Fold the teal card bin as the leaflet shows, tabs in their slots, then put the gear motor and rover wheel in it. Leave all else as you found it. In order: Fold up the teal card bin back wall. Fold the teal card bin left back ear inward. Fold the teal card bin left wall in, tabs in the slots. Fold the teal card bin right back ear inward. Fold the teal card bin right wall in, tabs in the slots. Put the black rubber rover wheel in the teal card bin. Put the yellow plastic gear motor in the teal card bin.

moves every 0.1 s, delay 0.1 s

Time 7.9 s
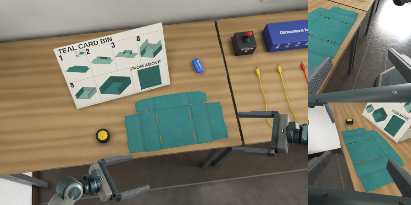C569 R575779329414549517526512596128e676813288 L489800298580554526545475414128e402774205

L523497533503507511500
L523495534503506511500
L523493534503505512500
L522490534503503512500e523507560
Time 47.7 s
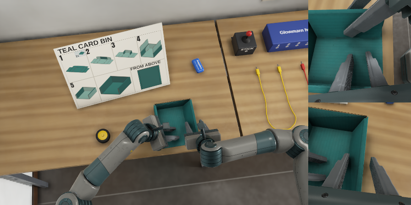C569 R542817349489576564599500516048e632777318 L523821339555581520533500406029e432787263

R501500500499501500460e500491502
R502499500499501500460e501486503
R505499501500501499490e500487502 L499513498
R503499501500500498490e499489502 L500508498
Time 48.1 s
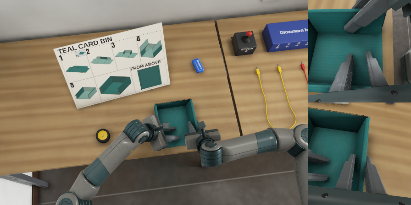C569 R541817349488577563599502516019e632774319 L523821339556581520533500406029e432787263

R502499501500500497491 L500501498
R502498501500500498491 L500488498
R502499501500501498492 L501475501499501502500
R502500500501501498493 L509463516500505501500
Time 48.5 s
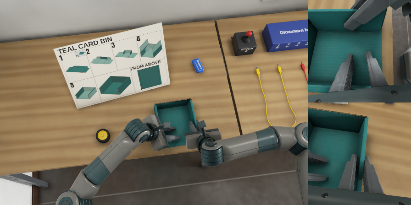C569 R542817349489577563599502516013e633772319 L523820339555582519533499406029e432787264

R502501499501501498494 L517462532500510501500
R501501499500500499494 L526465542500513500500
L532470543500513500500
L542479533501509500500
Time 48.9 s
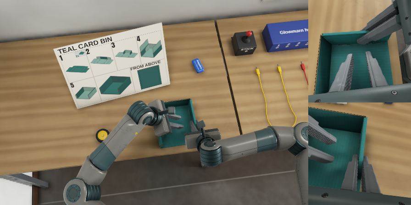C569 R542817349490577563599500515008e632771319 L528808349556582512522499402029e440779274

L547488522501505501500
R500501499500500500500 L537496510
L520499504
hold
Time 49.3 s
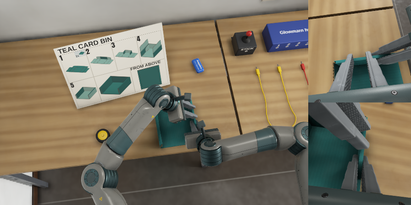C569 R542817349490577563599500515008e632771319 L542804357556582508516499401029e456774286

R500501499
hold
L501499499
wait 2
L500499498
hold
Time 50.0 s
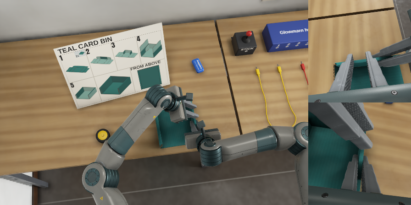C569 R542817349490577563599500515008e632771319 L542804357556582509516500401029e456774286

hold
hold
R501501499500500500508 L501503500
R501502499 L501508500500500499500
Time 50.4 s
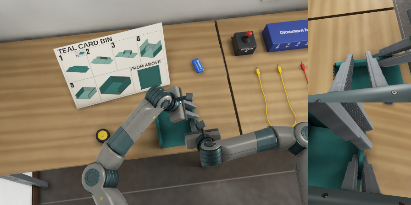C569 R542817349490577563599500515008e632771319 L542804357556582509516500401029e455774286

R501503499 L501513500
R501504499 L500516499
R500504499500500500508 L500521499
L500526499
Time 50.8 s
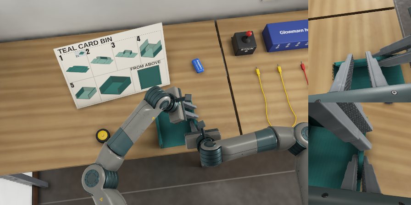C569 R542817349490577563599500515009e632772319 L542806357558581510516500401029e455776286

L500526499
L500523499
L500508499
L500493499
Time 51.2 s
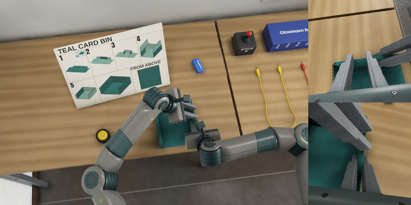C569 R542817349490577563599500515009e632772319 L542806357559580510516501401029e455777285

L501490499
L501490499
hold
hold
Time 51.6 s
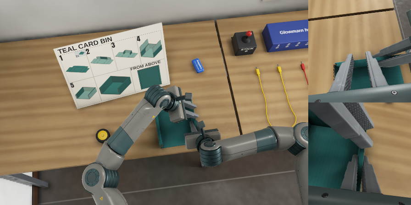C569 R542818349490577563599500515009e632772319 L542804357557582509516500401029e455775286

L500498499
hold
hold
R501501499501500500540 L480497492500492500540
R501498499501500500540 L459494485500484499540
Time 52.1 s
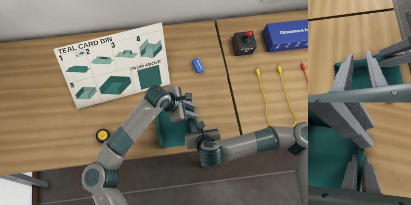C569 R542818349490577563599500515009e632772319 L542804357557582509516500401029e455775286

R501483496500500500540 L441492478501478498540
R501463492500500500514 L437491475501476498526
R507453491500499500500e505469503 L437491475501476498500
R518450495501499501500e518457502 L436496474499477499500
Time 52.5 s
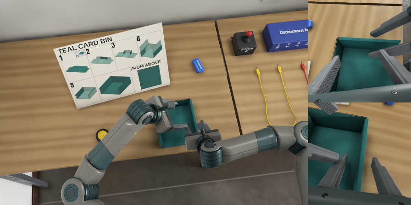C569 R542812347490577563599499516056e631770320 L524801350554580525541500409090e439775274

R530460495501497501500e535461499 L438493476500477499500
R543469498501495501500e552470495 L439492477501477499500
R553477500501493501500 L439492476501476499500
R559479502502492501500 L438491477501476499500e464492446
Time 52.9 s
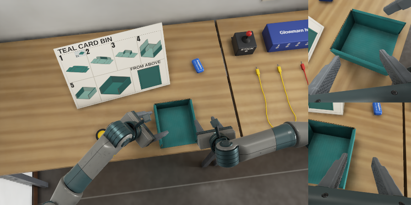C569 R555798346486576564598500521056e647756318 L499799341545579541567500426090e419775252

R562480502502492501500 L437490477501476499500
R563481502502492500500 L437492476501476499500
R563482502502491500500e576503466 L438494477501476499500
R559483503502492500500 L438496479501476499500
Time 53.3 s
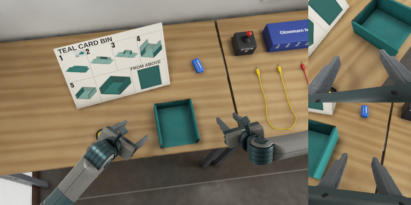C569 R573792347480574564595500530056e667754312 L480796334535578552583500445090e410771237

R542488502501494501500 L439503486502476500500
R523493501 L439512492502476500500
R506498499500499500500 L440520499502476500500
L442524503501477500500
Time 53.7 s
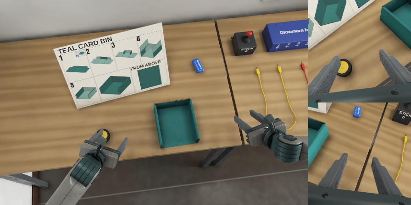C569 R586788348475573564593501536056e686755302 L460798330519576562596500471090e404768220

L459518503501484500500
hold
L495501500
hold
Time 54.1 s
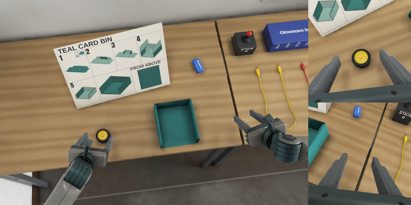C569 R586788348475573564593500536056e686755302 L446803331508576565599500488090e403768213

hold
R501499500
hold
L502508504
L503523512
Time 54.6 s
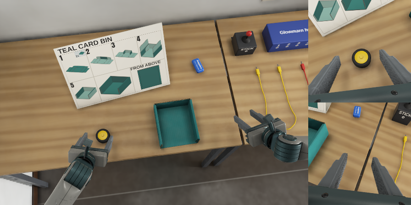C569 R586788348475573564593500536056e686754302 L446804331508576565599500488090e403769213

L504535518
L504537518e506516516
L503532514
L502526510501499500500
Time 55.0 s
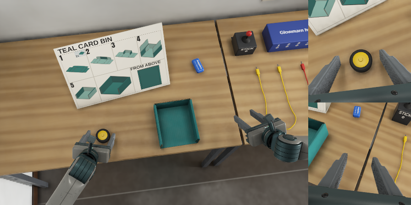C569 R586789348476573564593500536056e686754302 L447815337508576565599500488090e404773217

L501519507
hold
hold
hold
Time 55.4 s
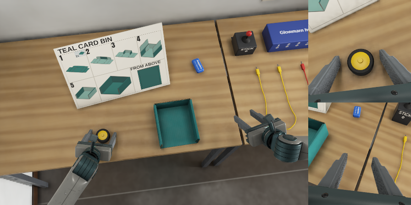C569 R586788348475573564593500536056e686755302 L448821339508575565599500489090e405776219

hold
L501499499
L501499499500500500460
L501499499500500500460
L501499499500500500460
L501498500500500500460
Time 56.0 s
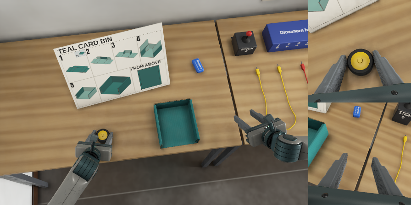C569 R586788348475573564593500536056e686755302 L448821339508575565599500489057e405776219

L501496499500500500490
L501485496500500500490
L503473492500500500490
L510464492500499500500
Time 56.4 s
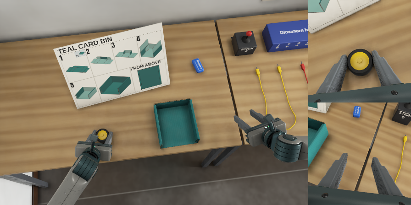C569 R586788348476573564593500536056e686755302 L448819339508575565599500489056e405776219

L519463495500498500500
L532466503500497501500
L544471509500496501500
L553473513500495500500e520504554
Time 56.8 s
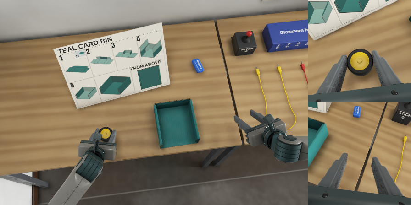C569 R586788348476573564593500536056e686755302 L455807338506575565600500491056e405773222

L556474514500494500500e524502559
L558475514500494500500
L558477515500494500500
L559482515500494500500
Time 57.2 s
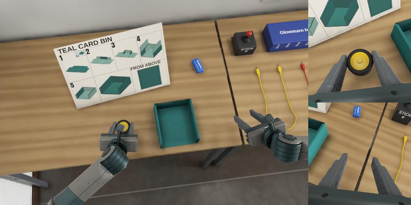C569 R586788348476573564593500536056e686755302 L473799343501576565600500498056e413774240

L560489515500494500500
L561498515500493500500
L561503516501493500500
L561508516501493500500
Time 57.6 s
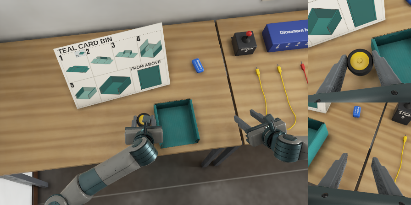C569 R586788348476573564593500536056e686755302 L496797349496576565600500506056e430776266

L561509516501494500500e555505547
L561510515500494500500e555503543
L558509514500494500500e551490539
L541507509e535489526
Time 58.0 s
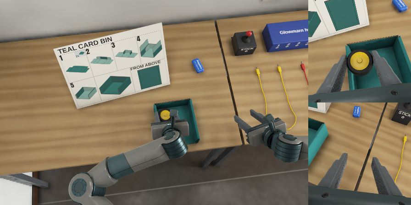C569 R586788348476573564593500536056e686754302 L514800354491576565599500513056e444777278

L521502505501498500500e517490513
L505500500
hold
hold
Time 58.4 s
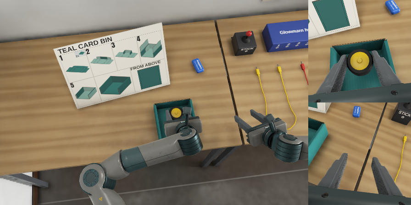C569 R586788348475573564593500536056e686754302 L522801356489575565599500516056e453774285

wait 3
L499499499
hold
hold
L498518505
L497536510
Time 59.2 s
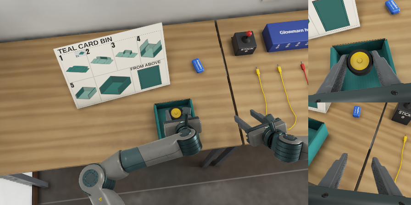C569 R586788348475573564593500536056e686754302 L522801357490575565599500516056e453774284

L497547511
L498543509
L499532505
L499522502
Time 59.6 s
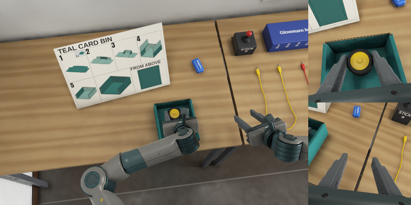C569 R586789348475573564593500536056e686754302 L521814360490576565599500516056e453782283

L499512500
hold
hold
hold
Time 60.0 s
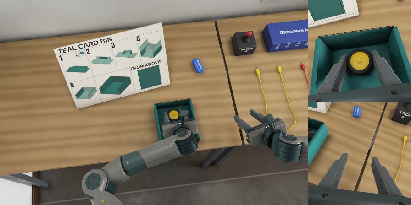C569 R586788348475573564593500536056e686754302 L521820361490575565599500516056e453785281

hold
L500499499500500500518
hold
hold
hold
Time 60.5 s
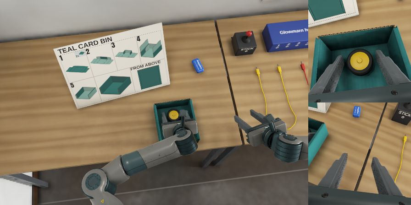C569 R586788348475573564593500536056e686754302 L521820361490575565599500516074e453785281

L500489497
L500473494
L499457491
L497451488
L489455486499500500500
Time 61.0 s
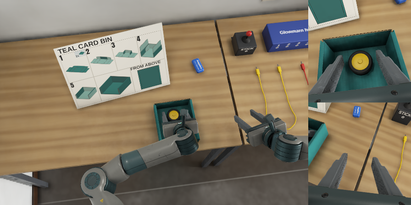C569 R586788348475573564593500536056e686754302 L521811359490575565599500516074e452780283

L477462484498501500500e480475493
L463471481497501500500
L452478478496501499500
L446485475496501499500
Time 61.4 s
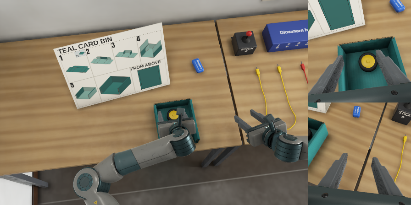C569 R586789348475573564593500536056e686755302 L515800355490576564599500515074e447774281

L444490472496501499500
L445495468496501500500
L446498465495501500500
L447500463495501500500
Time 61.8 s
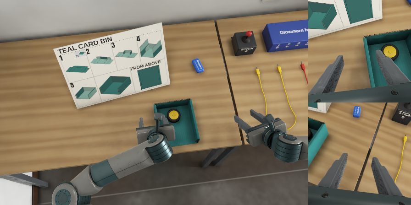C569 R586788348475573564593500536056e686755302 L497796346492579561599500514074e431771268

L447501462495501499500
L447501461495501499500e461492444
L448502461495501499500e464491442
L447501461496500500500e467489439
